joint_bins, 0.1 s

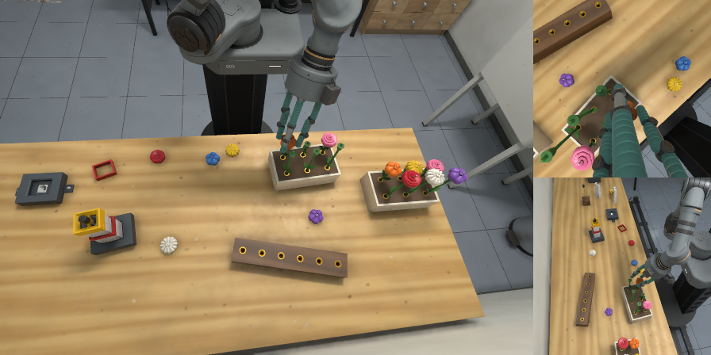R joints 38 -102 15 121 -47 58 70, 418 109 164, 35 -20 -92, -4 -98 19, 47. Torso joints 711. Base. Camera 764 -32 730, -40 12 -91, 10 99 9

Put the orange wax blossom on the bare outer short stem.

128 128 130 128 128 126 130 89 128 128 128 128
